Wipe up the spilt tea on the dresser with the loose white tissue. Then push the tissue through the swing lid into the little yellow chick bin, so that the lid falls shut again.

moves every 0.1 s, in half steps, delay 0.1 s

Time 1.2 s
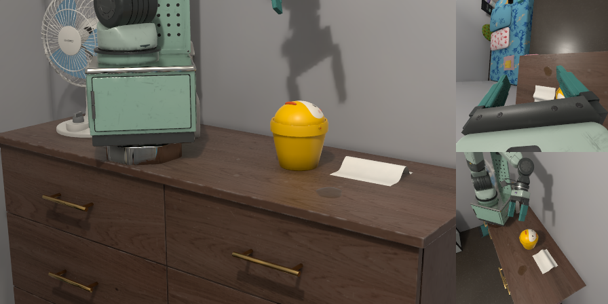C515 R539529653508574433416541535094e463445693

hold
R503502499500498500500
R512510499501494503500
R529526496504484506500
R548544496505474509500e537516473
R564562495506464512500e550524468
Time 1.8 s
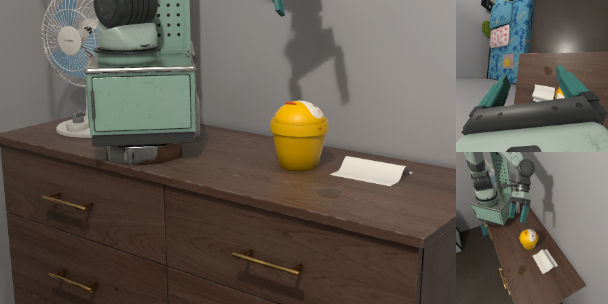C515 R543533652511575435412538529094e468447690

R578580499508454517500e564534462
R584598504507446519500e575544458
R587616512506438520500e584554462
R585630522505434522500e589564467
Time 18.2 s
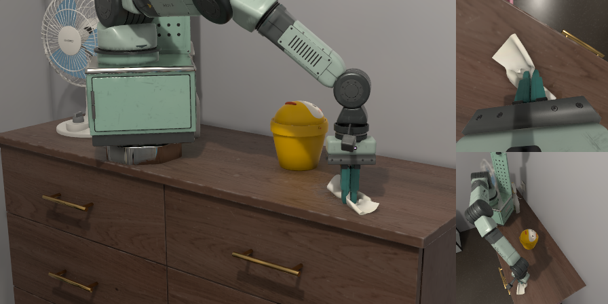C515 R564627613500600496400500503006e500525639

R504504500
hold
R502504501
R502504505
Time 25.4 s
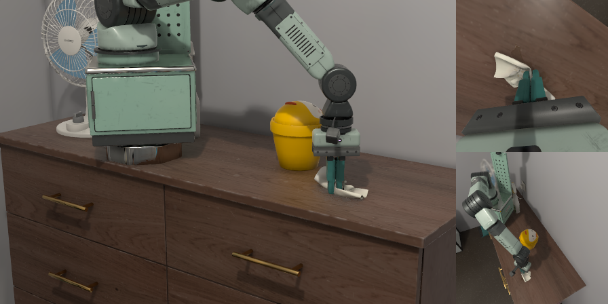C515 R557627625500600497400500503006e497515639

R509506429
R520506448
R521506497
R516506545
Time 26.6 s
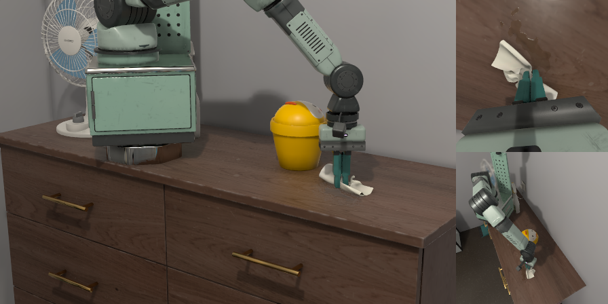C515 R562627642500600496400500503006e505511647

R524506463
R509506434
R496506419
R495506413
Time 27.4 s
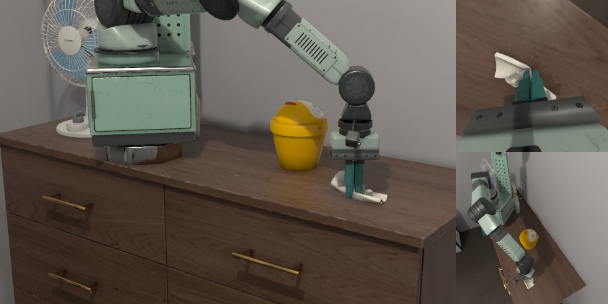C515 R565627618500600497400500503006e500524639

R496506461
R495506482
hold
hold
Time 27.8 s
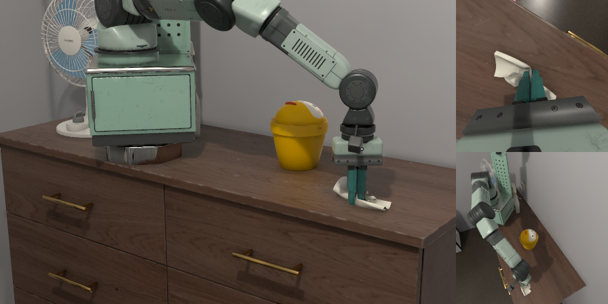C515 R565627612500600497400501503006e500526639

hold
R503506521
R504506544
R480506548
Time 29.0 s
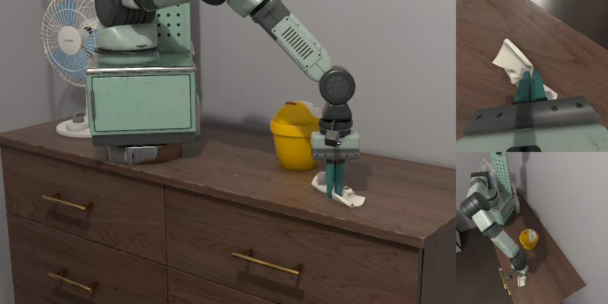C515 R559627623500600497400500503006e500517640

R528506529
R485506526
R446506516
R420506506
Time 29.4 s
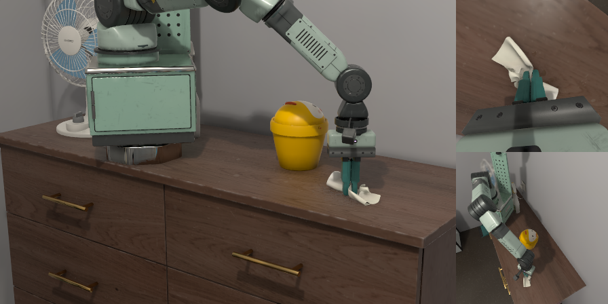C515 R562627627501600496400501503006e500514641

R420506506
R445506518
R479506530
R524506525
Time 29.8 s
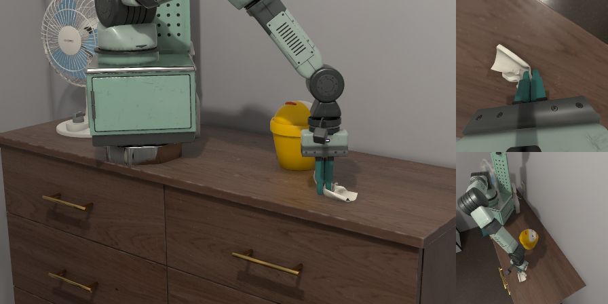C515 R550627629501600496400501504006e496507640

R556506513
R577506505
R575506505
R538506518
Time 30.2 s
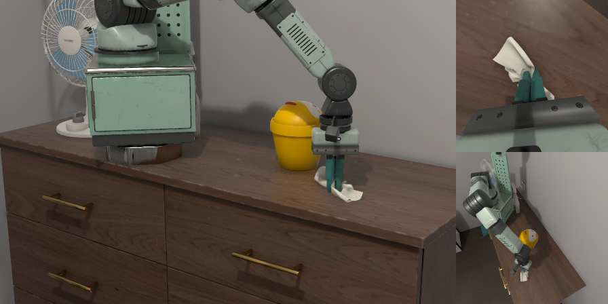C515 R561627632499600497400500503006e502515643

R491506529
R450506525
R430506513
R425506504
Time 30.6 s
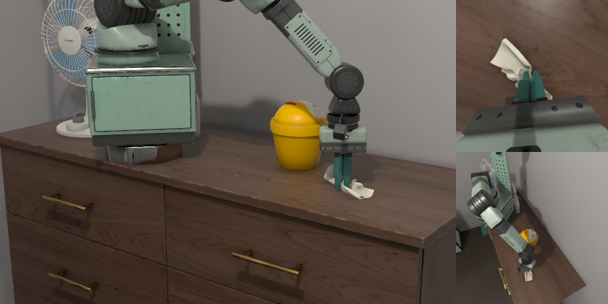C515 R558627636501600496400501504006e500509643

R434506504
R457506502
hold
hold
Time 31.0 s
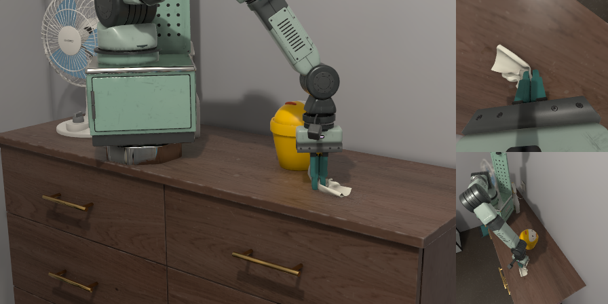C515 R548627636501600496400501503006e497505642

hold
R502504501506500512500
R512504497511500519500
R521504474512500517500
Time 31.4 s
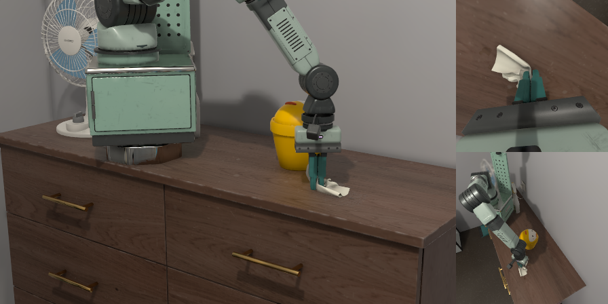C515 R549627636496600499400496503006e497508641

R525504448506500510500
R522504426
R522506422
R531506426
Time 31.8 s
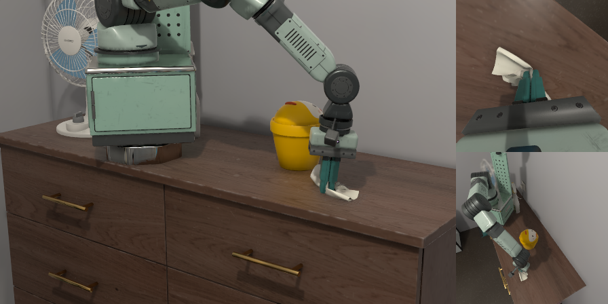C515 R553627626490599503401490503006e497518638

R539506441
R529506494
R512506545500500500500
R497506576
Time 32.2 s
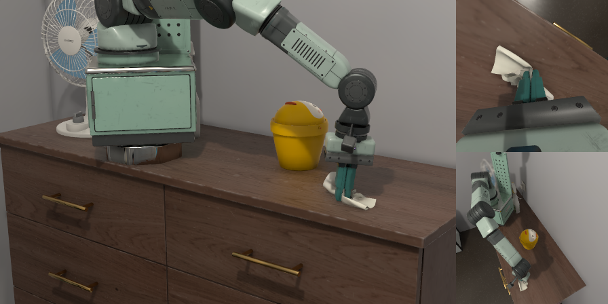C515 R560627619490599503401490503006e500523640

R489506583e510458516
R486506586
R487506589
R490506586
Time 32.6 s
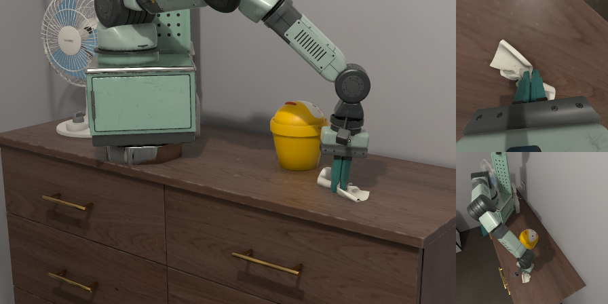C515 R558627635491600503401491503006e502515643

R500506575
R512506526
R522506473
R523506433
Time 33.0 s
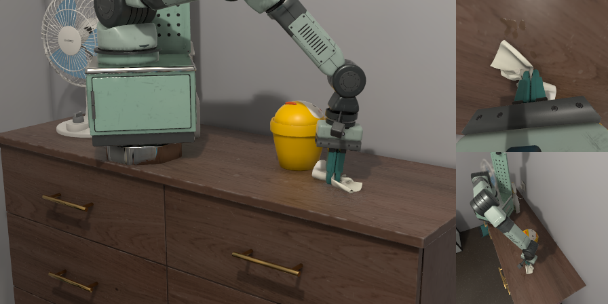C515 R559627644490599503401490503006e505515646

R515506421
R512506419
R510506414
R511506417
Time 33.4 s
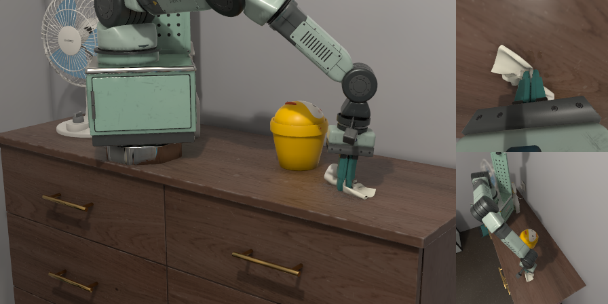C515 R563627629490599504401490503006e503523642

R514506429
R513506482
R511506538
R502506576
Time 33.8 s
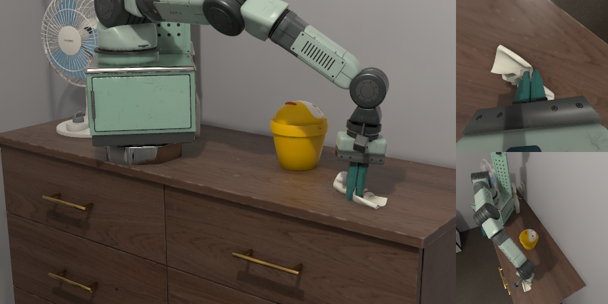C515 R565627620490599504401490503006e505528643

R491506584
R485504588
R481504586
R478502585
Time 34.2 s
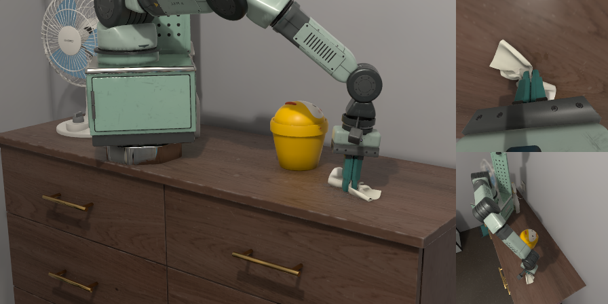C515 R564627636491600503401490503006e505518645

R468496573
R448484549
R429472515e469432494
R412468498e455428488
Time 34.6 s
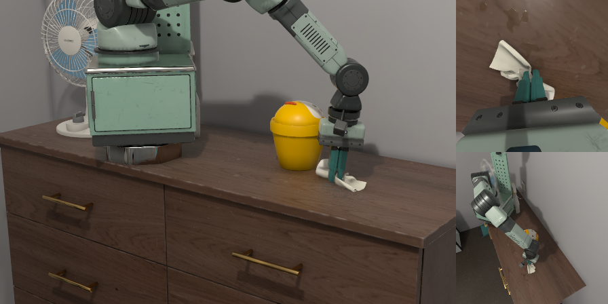C515 R556625648490599503401490503006e502507646

R407470496
R413476497
R435482498
R463490498
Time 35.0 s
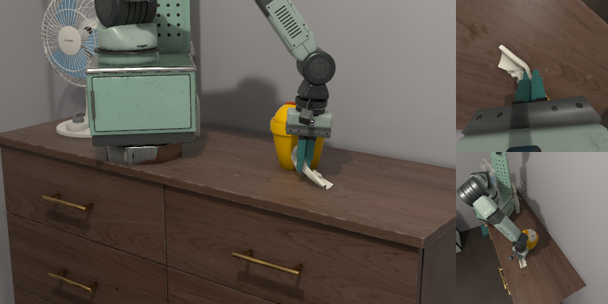C515 R538620648490599503401490503006e494495644

R487496498
hold
R500500500
hold
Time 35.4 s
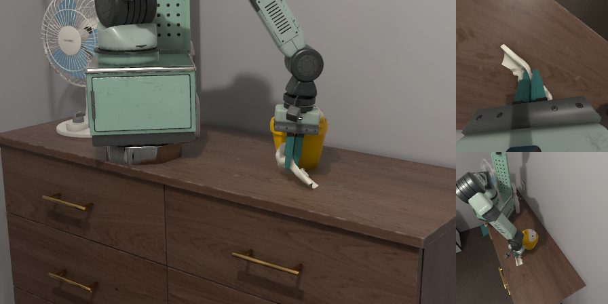C515 R535619647490599504401490503006e493495643

hold
hold
hold
hold
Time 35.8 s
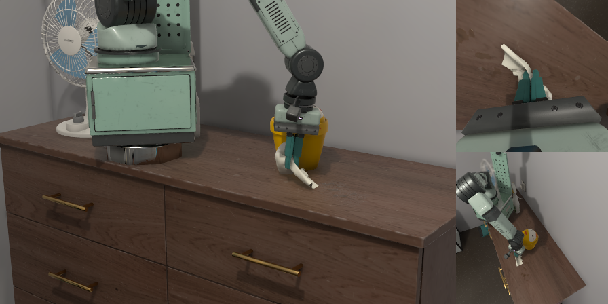C515 R535619647490599504401490503006e493494643

hold
hold
hold
hold
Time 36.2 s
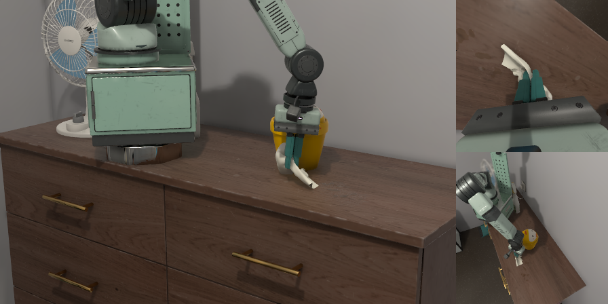C515 R535619647490599504401490503006e493494643

hold
hold
R530510497494500493500
R559522492489500486500
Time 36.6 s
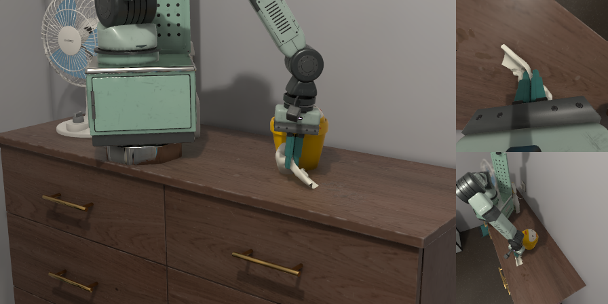C515 R535619647490599503401490503006e494495644

R562532494489500486500
R547536494493500488500
R539534496
R541526497497500496500
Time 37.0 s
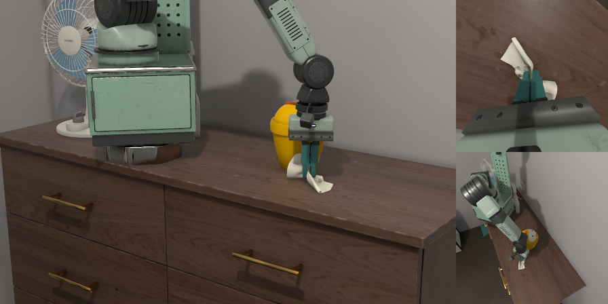C515 R547625646499600497400499503006e500501647

R556516498
R567506494
R548508483
R510508474
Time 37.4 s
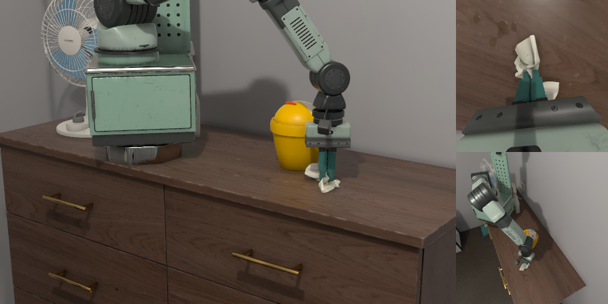C515 R558627645499600497400499503006e504508647

R466506477
R438506486
R448506484
R480506473
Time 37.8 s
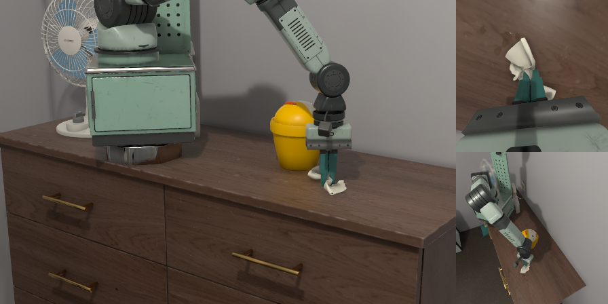C515 R552627642501600496400501503006e500504645

R523506475
R554506484
R562506481
R541506473
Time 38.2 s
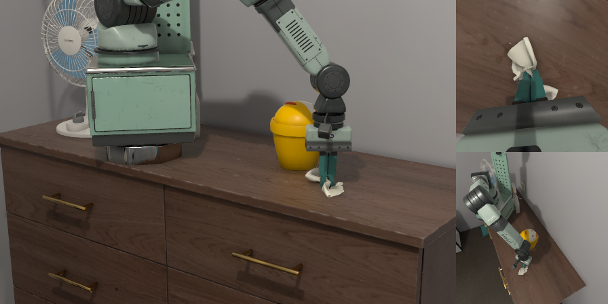C515 R557627638499600497400499503006e502511644

R493506477
R451506488
R436506485
R452506475
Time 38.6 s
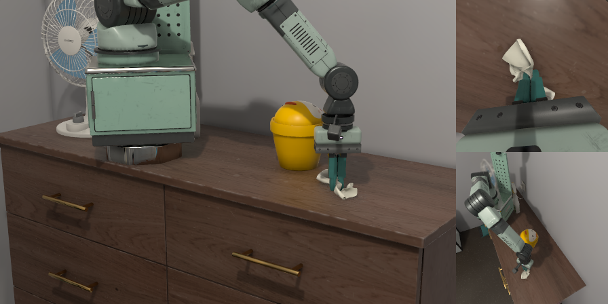C515 R555627634501600496400501504006e498509641

R500506478
R546506486
R578506495
R580506494
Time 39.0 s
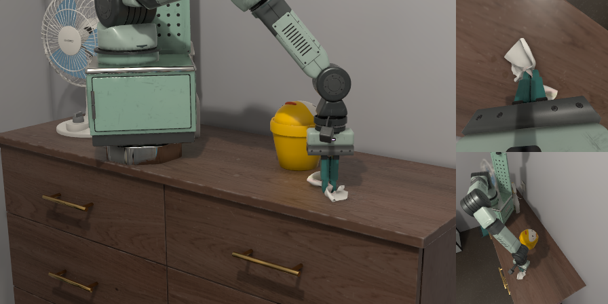C515 R558627630499600497400499503006e500514642

R560506484
R530506474
R483506479
R443506489
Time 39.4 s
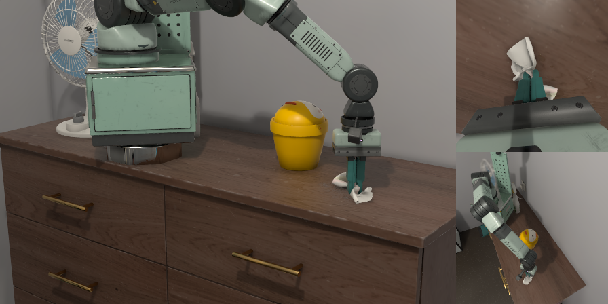C515 R568627627500600497400500503006e503520643

R418506496
R417506498
R458506487
R506506474
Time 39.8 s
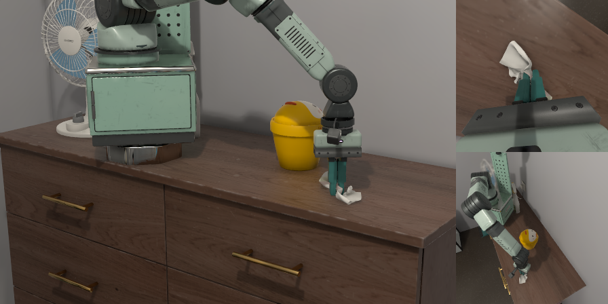C515 R554627626501600496400501504006e496512638

R547506476
R569506486
R579506491
R572506488
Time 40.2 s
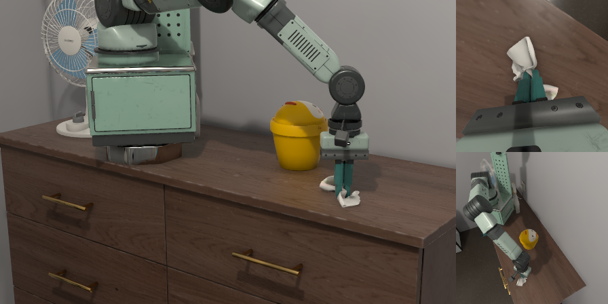C515 R564627622499600497400499504006e502522641

R525506485
R469506481
R430506485
R416506496
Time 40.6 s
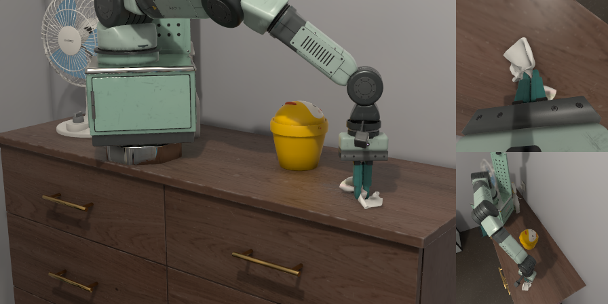C515 R566627619501600496400501504006e500522639

R420506502e463452480
R430506502
R454506503
hold
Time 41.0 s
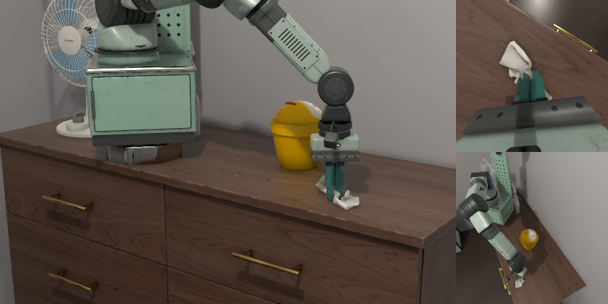C515 R553627619501600496400501504006e493513636

hold
hold
R522506500
R545506503
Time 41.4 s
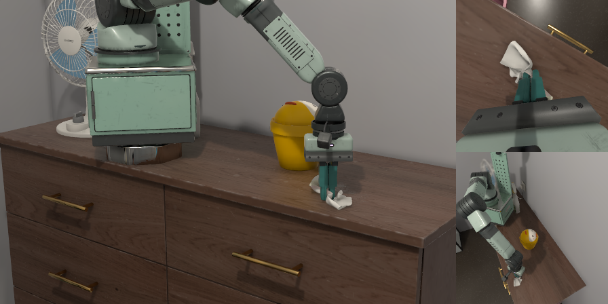C515 R552627619500600496400501504006e494514636

R543506525
R519506549
R493506570
R477506577
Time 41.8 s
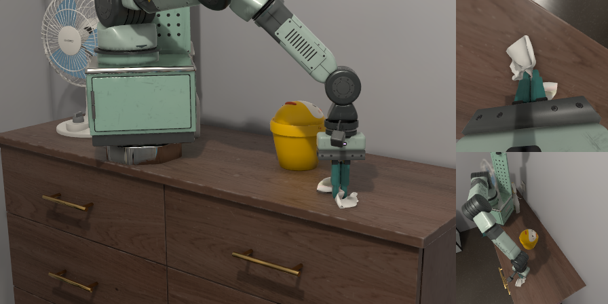C515 R558627624500600496400500504006e498514640

R466506581
R464506580
R470506578
R480506570
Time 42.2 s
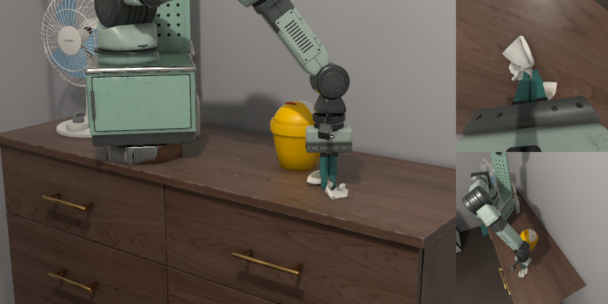C515 R553627639501600496400501504006e501505645

R502506523
R524506474
R534506437
R532506427
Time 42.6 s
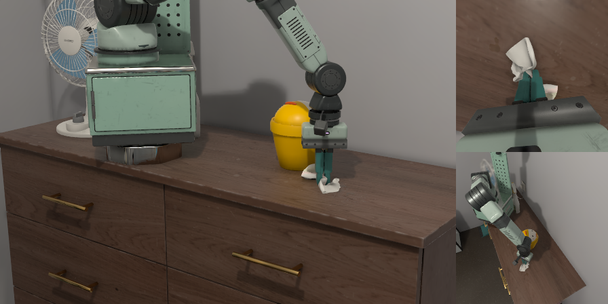C515 R555627641500600497400500503006e501508644

R530506422
R530506422
R536506433
R536506453
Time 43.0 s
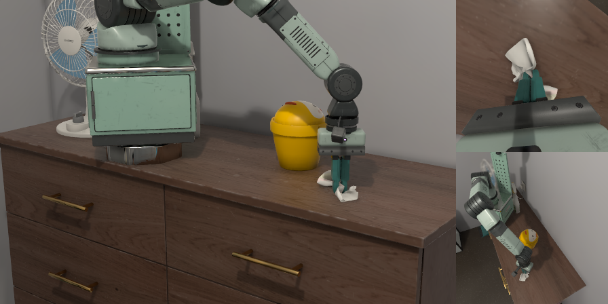C515 R561627627500600497400500503006e500518640

R515506501
R488506545
R473506576
R466506581
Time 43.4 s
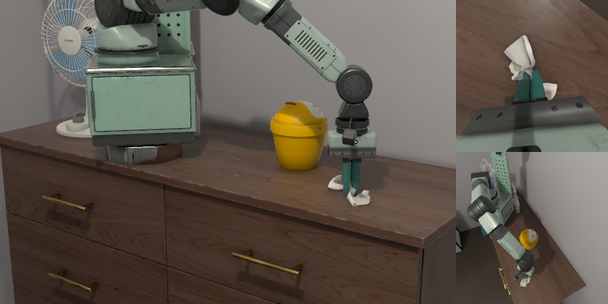C515 R563627628501600496400501504006e501515642

R463506582
R465506579
R478506569
R497506549
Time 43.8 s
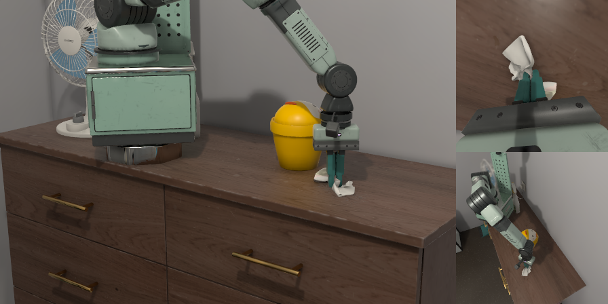C515 R557627643501600496400501504006e503507647

R514506504
R526506459
R531506430
R530506422
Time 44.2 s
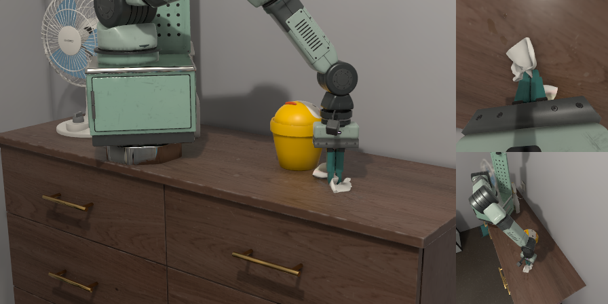C515 R561627642500600497400500503006e503512645

R530506422
R526506426
R513506462
R496506503
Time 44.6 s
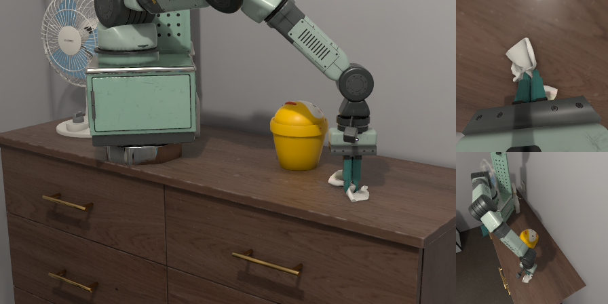C515 R567627628500600497400500504006e503520642

R481506540e505468513
R469506565
R464506580
R463506578
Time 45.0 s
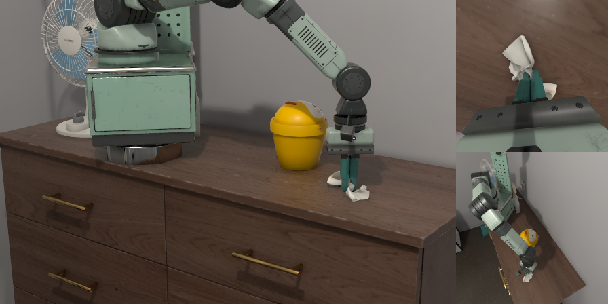C515 R563627636501600496400501504006e504512645

R459506573
R458506551
R478506505
R503506457
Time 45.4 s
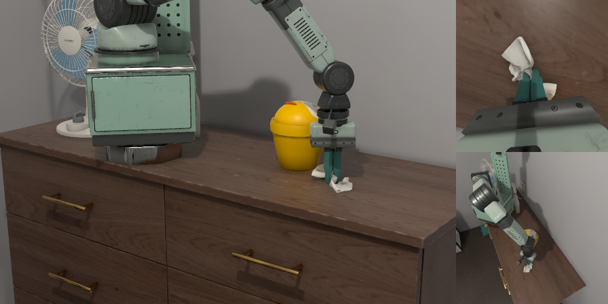C515 R556627647501600496400501504006e504506648

R521506428
R526506422
R529506421
R528506422
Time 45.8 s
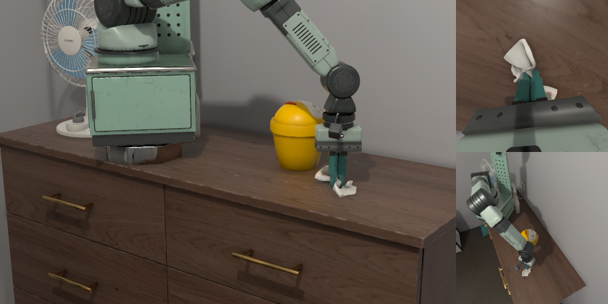C515 R561627635500600497400500503006e501514643

R515506430
R500506445
R481506493
R470506541
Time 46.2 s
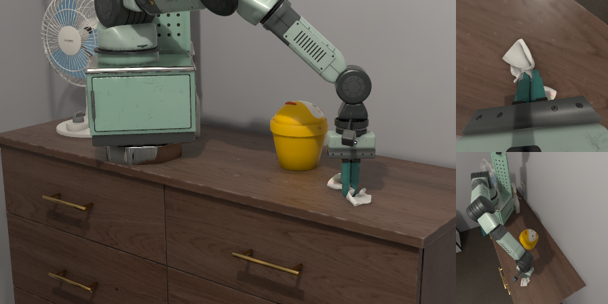C515 R564627623500600497400500504006e500518640

R465506570
R464506580
R463506582
R461506579
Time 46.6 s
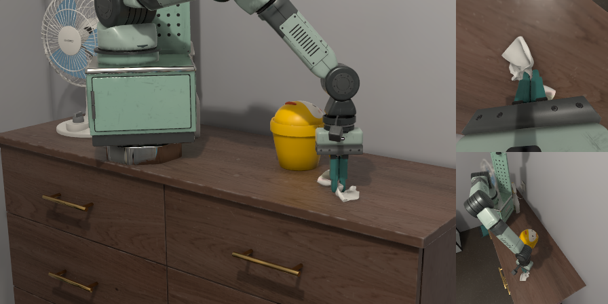C515 R557627636501600496400501504006e501509644

R453502562
R442494548
R431476525
R427460510
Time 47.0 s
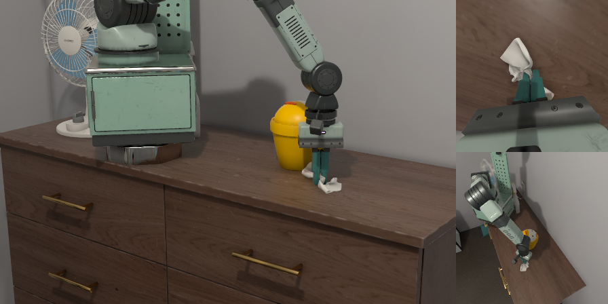C515 R548627647500600496400500503006e500499647

R431460501
R442470501e472452507
R464482501
hold
